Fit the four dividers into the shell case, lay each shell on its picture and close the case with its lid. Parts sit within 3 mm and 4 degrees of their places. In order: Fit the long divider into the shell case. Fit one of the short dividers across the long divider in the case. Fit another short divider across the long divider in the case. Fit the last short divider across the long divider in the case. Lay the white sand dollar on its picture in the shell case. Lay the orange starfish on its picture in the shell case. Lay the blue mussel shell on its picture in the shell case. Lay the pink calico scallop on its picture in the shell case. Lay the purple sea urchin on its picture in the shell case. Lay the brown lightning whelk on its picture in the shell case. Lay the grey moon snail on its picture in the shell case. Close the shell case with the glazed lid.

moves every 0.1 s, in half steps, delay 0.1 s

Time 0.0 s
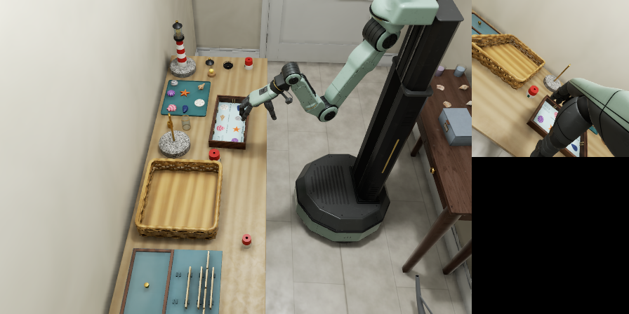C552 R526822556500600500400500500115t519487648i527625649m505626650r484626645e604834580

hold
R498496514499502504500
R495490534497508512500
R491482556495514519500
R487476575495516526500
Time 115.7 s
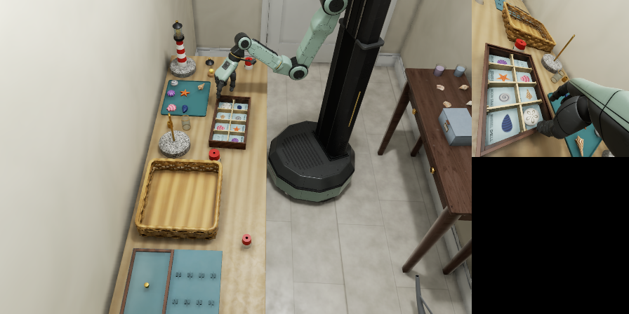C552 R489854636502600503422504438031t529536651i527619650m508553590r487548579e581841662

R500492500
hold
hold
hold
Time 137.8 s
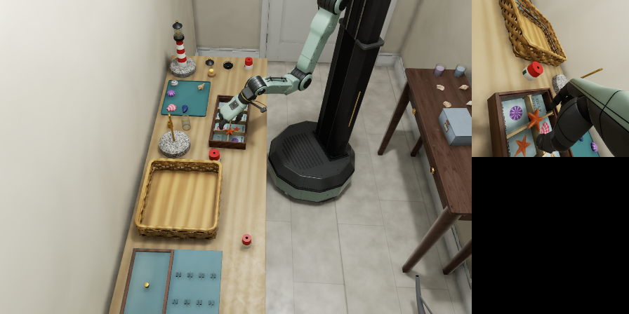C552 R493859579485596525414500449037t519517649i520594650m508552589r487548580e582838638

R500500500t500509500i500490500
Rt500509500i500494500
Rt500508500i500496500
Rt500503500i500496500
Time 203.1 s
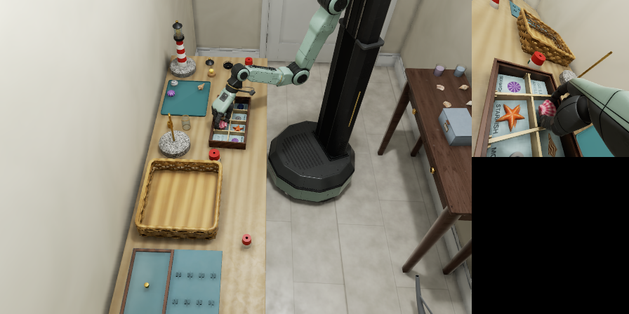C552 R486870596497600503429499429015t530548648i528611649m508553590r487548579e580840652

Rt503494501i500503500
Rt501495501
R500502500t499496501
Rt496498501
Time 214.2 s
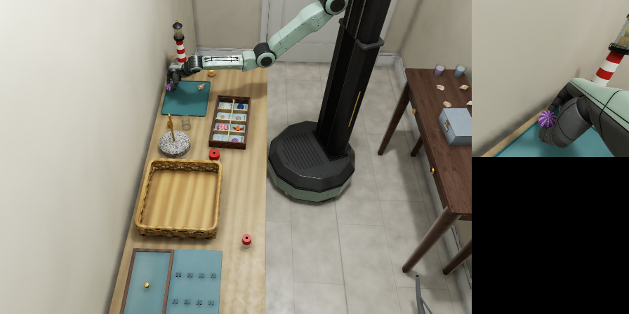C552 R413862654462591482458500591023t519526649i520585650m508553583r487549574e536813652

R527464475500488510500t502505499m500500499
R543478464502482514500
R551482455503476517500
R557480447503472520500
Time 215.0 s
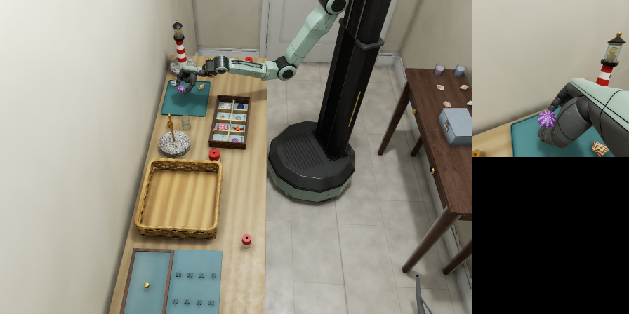C552 R435850633449580469431482570023t521527648i520585650m508553582r487549574e568836653

R567490440503468520500
R567492437504466518500
R568494438503466517500
R568496438504466515500
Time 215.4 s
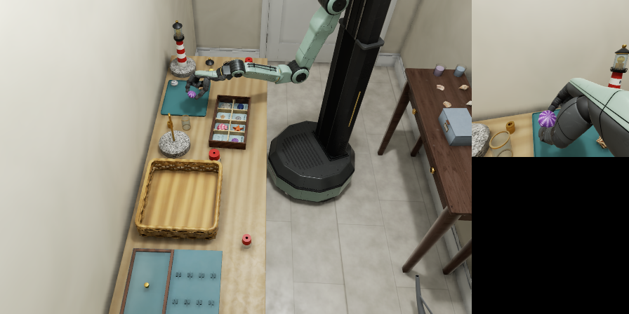C552 R452847617447574458418469548023t521527648i520585650m508553582r487549574e584842656

R566498439506464512500
R564500437506462509500
R564502437505462506500
R563502439507462505500t499505500
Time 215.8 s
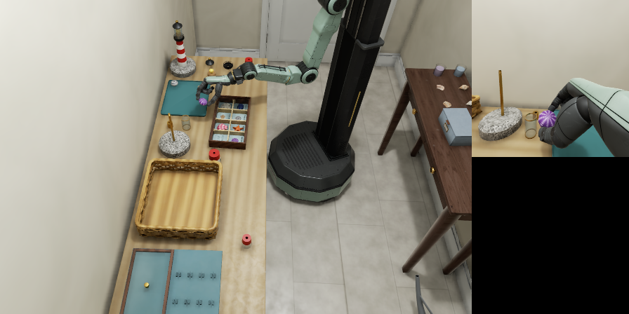C552 R465847605454573450411462525023t521527648i520585650m508553582r487549574e595844659

R562502441507462500500
R558504443510464497500
R554506445511464495500
R549508449511464491500
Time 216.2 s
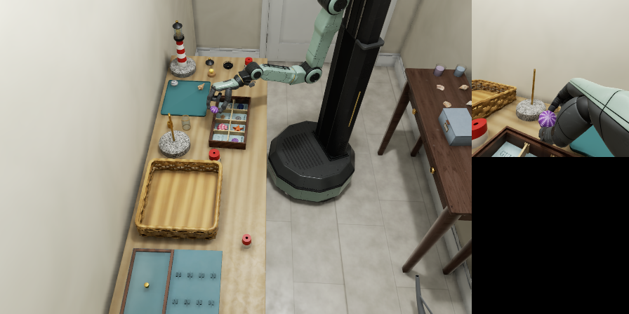C552 R478848592469578445408461498023t520527649i520585650m508553582r487549574e598845660

R544510452512466486500
R538510456513468482500
R534510458514468480500
R533512460514470480500
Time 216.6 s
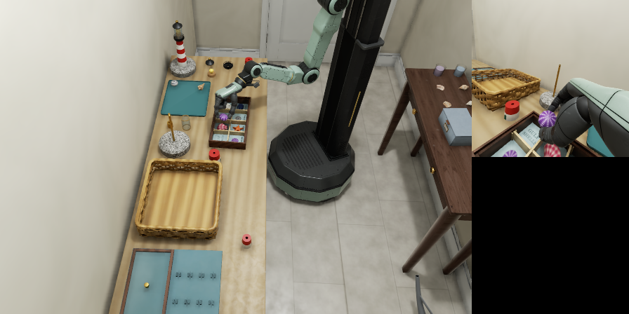C552 R489850582494586449408476469023t520527649i520585650m508553582r487549574e592844657

R532512461514470480500
R532512461514470480500
R533514460515470482500
R532522461515470482500t502505499
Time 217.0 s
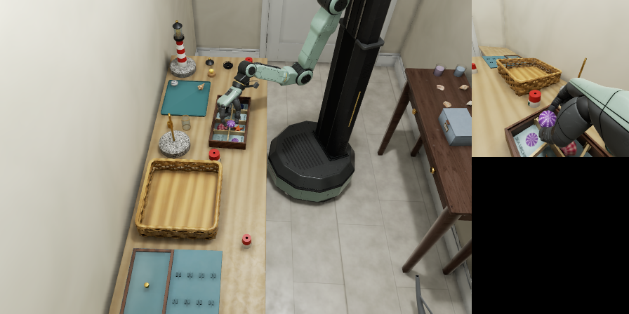C552 R498854573517590461415493447023t520527649i520585650m508553582r487549574e583841651

R528530468512476484500
R515540482506486492500
R506540495502496497500
R502522501
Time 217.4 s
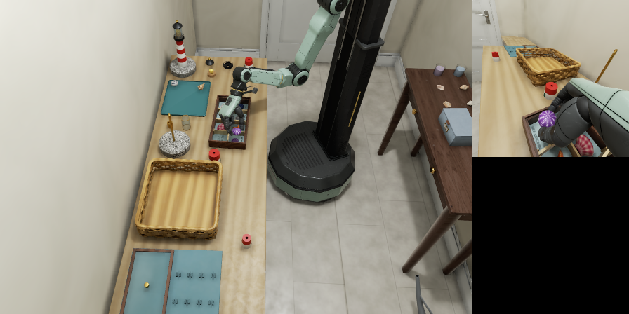C552 R501861570526591467420501439023t521527649i520585650m508553582r487549574e579840649

hold
hold
hold
hold
R497508500499496502500
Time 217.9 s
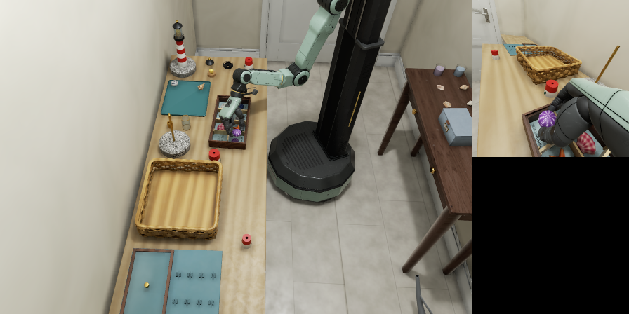C552 R501862570526591467420500439023t521527649i520585650m508553582r487549574e580840649

R496516499498492503500
R496530499t499505499
R500540500
R502536501
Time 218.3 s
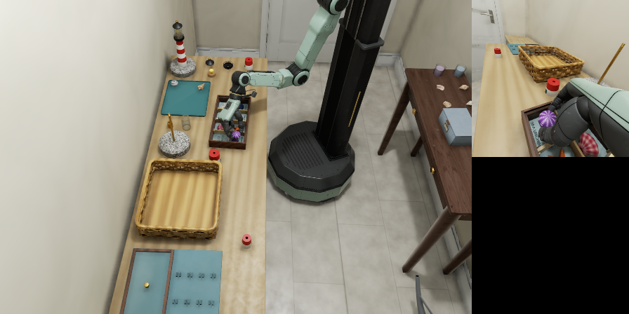C552 R500868570526591467422499437023t520527649i520585650m508553582r487549574e580840649

R500522500
hold
R500504500
hold
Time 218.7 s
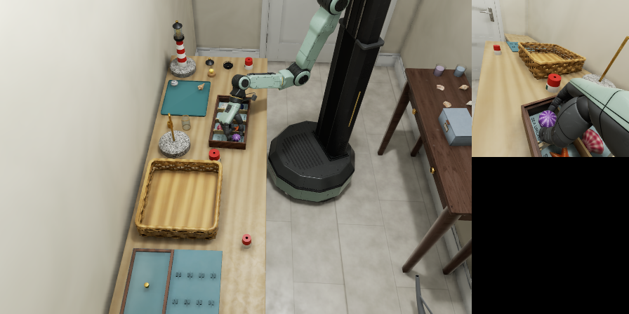C552 R500871570526591467422499437023t520527649i520585650m508553582r487549574e581840650

hold
hold
Rt501502500i500498500
Rt501500500i500499500
Rt500499500i500501500
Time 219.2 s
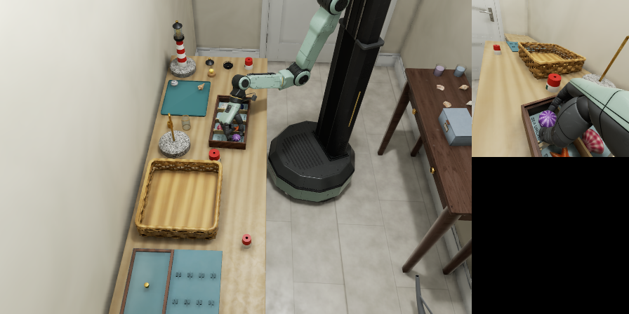C552 R500871570526591467422499437024t520526649i520586650m508553582r487549574e581840650

hold
Rt499499500i500501500
hold
R500494500
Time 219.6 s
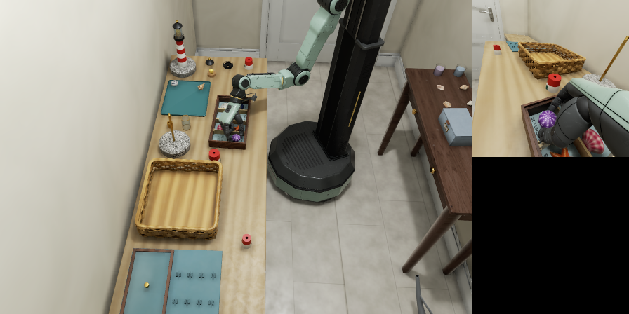C552 R500871570526591467422499437025t520526649i520587650m508553582r487549574e581840650

R500482500t499498500
R500468500t500499500m500500502r500500501
R500454500m500500504r500499503
R497452505m500500505r500499505
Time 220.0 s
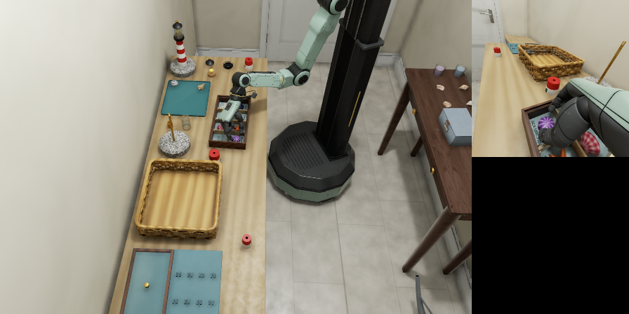C552 R500863570525591467422499437026t520525649i520587650m508553585r487549576e580840649

R489462512m499500505
R489476512m499500503r500500503
R494488505m500500502
R499498502m500500501
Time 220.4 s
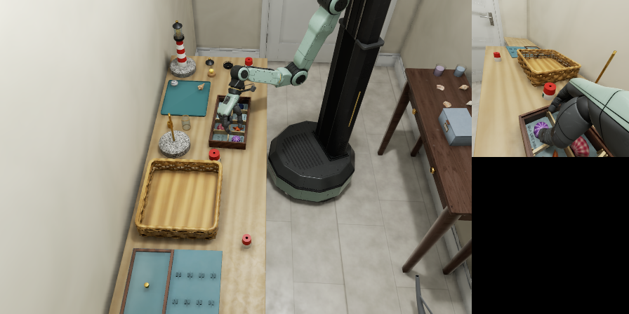C552 R499858572526591467422499437026t520525649i520587650m508553589r487548579e577839649

hold
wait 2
R500496500
R500494500
R500496500
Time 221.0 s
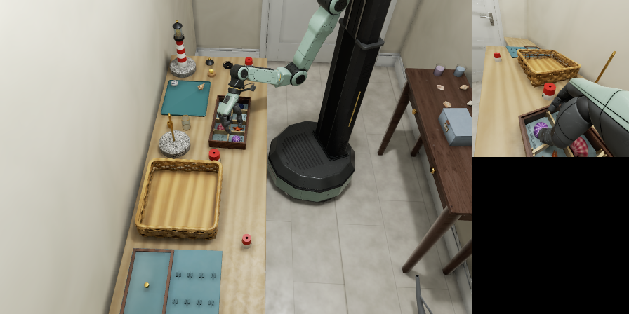C552 R499857572526591467422499437026t520525649i520587650m508552589r487549580e577839649

hold
R500500500
hold
Ri499501500
Rt518507500i500514500m500499505r500500502
Rt549532491i502541495m498511535r500499519
Rt560556472i507565480m496561560r496531556
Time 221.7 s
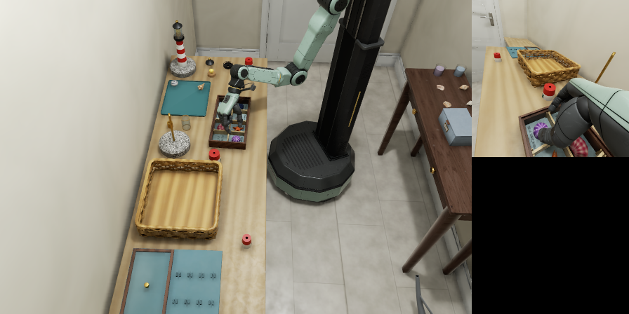C552 R499857572526591467422499437026t531528649i520596650m508552593r487548581e577839649

Rt541572454i513564468m498614536r492592554
Rt500572447i510536477m500610498r492616518
Rt485546465i507514488r496586483
Rt490516488i504507494m501519487
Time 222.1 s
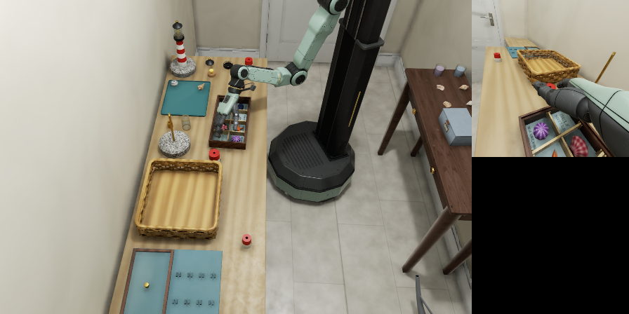C552 R499857572526591467422499437030t577620590i532666622m505673632r478660630e577839649

Rt499498503i503500500m500498501r499511490
Rt497489513i503490510m500442523r501476515
Rt486483520i503477519m501386497r505408516
Rt474478519i502472518m501389449r509380470
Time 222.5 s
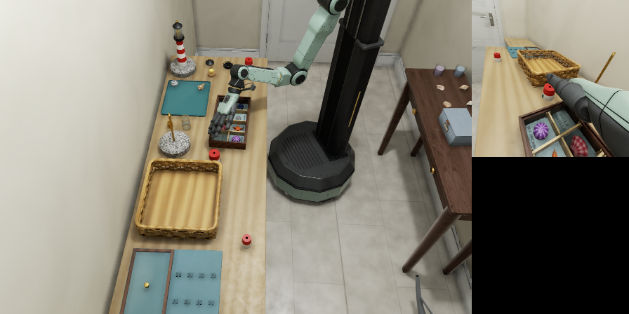C552 R499857572526591467422499437015t572615599i536659629m505638649r479652634e577839649

Rt473483510i501480511m501437432r507415429
Rt481492504
Rt492497500i500498500
Rt498497501i501502498m500500492r500501494
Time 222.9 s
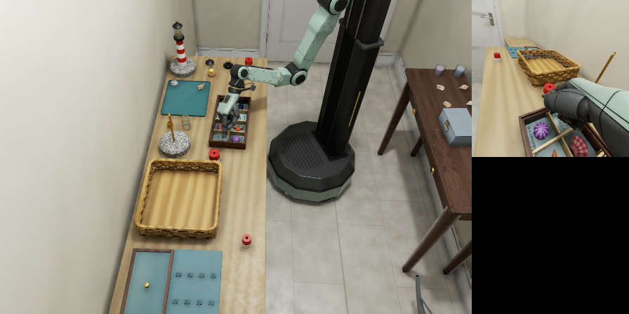C552 R499857572526591467422499437000t543596614i536631647m507548584r487545574e577839649

R500500503502500501500t499500498i501502498m500501494
R506498512508500506500t500499500i501503498
R515496523515500510500t500499500
R523498536521498515500
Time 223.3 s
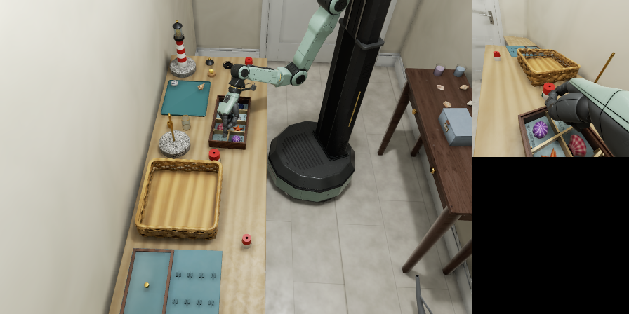C552 R499857574523593471422499437000t541594614i537628648m507548577r487545571e579839649

R526500546529498518500i500504498
R529506550533500519500i500505497
R528510547533500516500
R521512537528498512500i501505497
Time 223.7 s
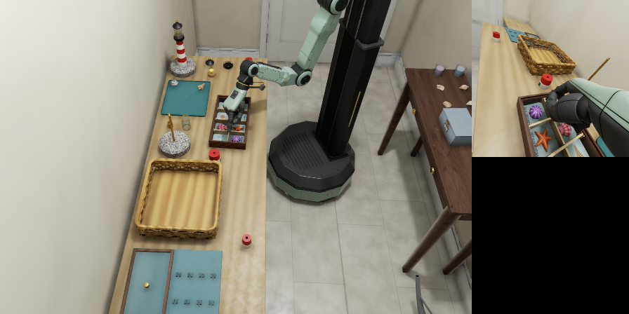C552 R505858587508599494422503437000t542593614i536627648m507548577r487545571e586842651

R514510525521498508500
R508506513
hold
R500502500502500501500
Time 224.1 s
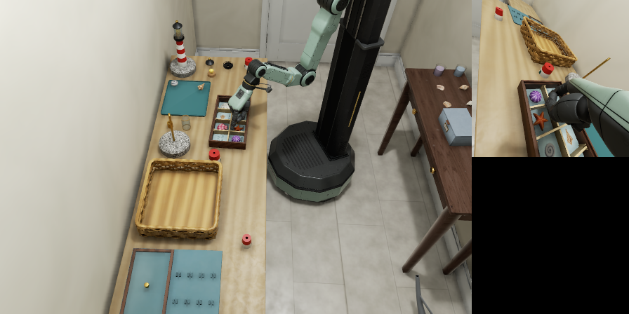C552 R507859590505600504423506437000t542593614i537627648m507548577r487545571e589842651

hold
R500500500
hold
hold
R498520499
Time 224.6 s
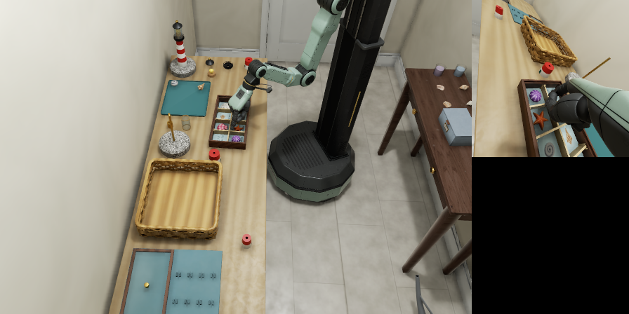C552 R507859591504600504423506437000t542593614i537627648m507548577r487545571e589842651

R498538496498500499500
R498544496
R497540498
R498532499
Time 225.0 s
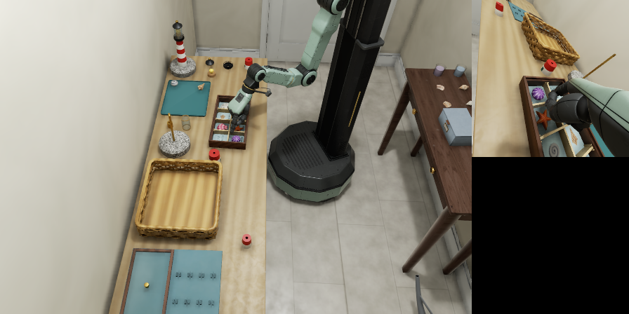C552 R507867590505600504423506437000t542593614i537627648m507548577r487545571e591843653

R500520500
R502510501500500500500
hold
R502500497
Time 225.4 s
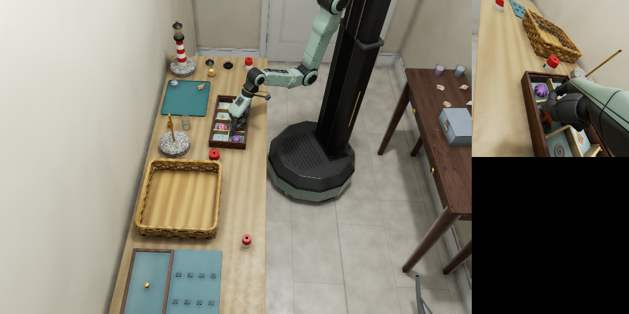C552 R507871590505600504423506437000t542593614i537627648m507548577r487545571e592843653

R505500496
R506500499
R504500501
R503500500
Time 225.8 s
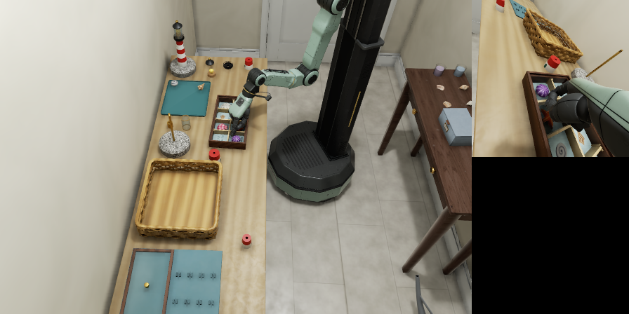C552 R508871589505600504423506437000t542593614i537627648m507548577r487545571e593844653

R501498498
R500486500i500504498
R497470500i500505497
R492452497
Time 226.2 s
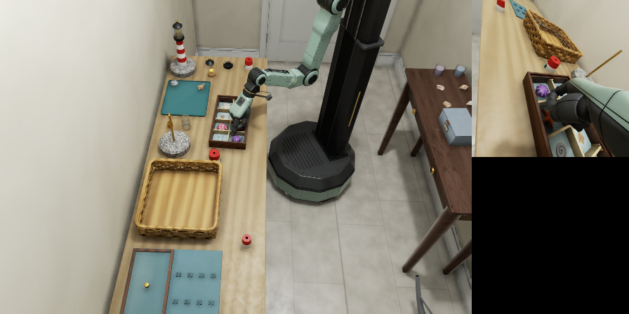C552 R508869589505600503423506437000t542593614i536627648m507548577r487545571e592843653

R485442490i501505497
R474462482
R467490477
R477502484
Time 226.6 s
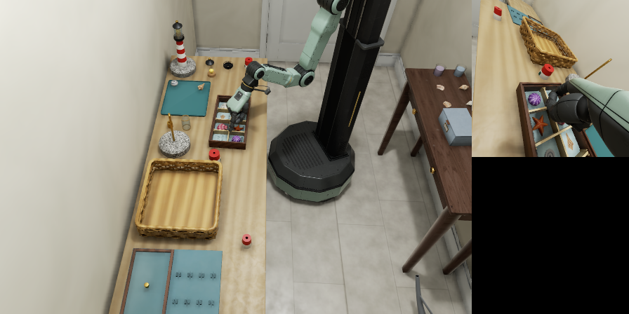C552 R503860586505600504423506437000t542593614i536627648m507548577r487545571e584841648

hold
R500500500
hold
hold
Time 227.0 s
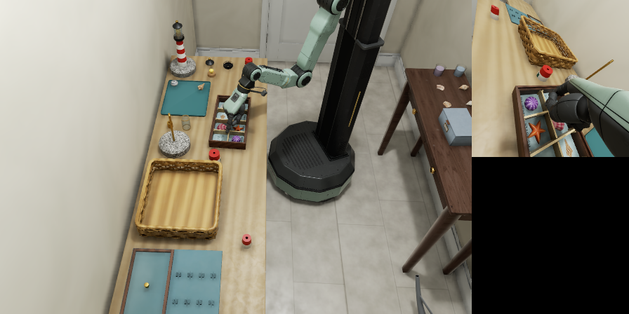C552 R502860585505600504423506437000t542593614i536627648m507548577r487545571e583840647

hold
R495484504499502502500
R486464512498506503500
R468454524495512507500
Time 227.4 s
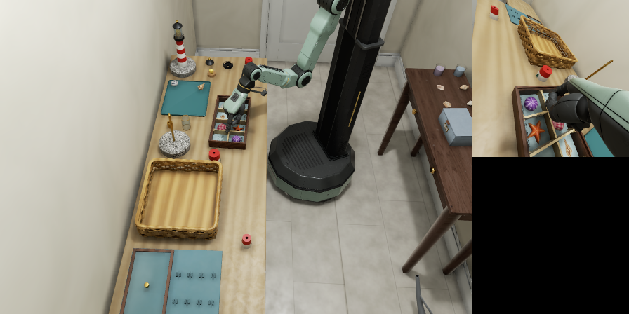C552 R501857586504600503422505438000t542593614i536627648m507548577r487545571e582840647

R452452533494518508500
R455464532497516505500
R465478525500512503500
R481490513
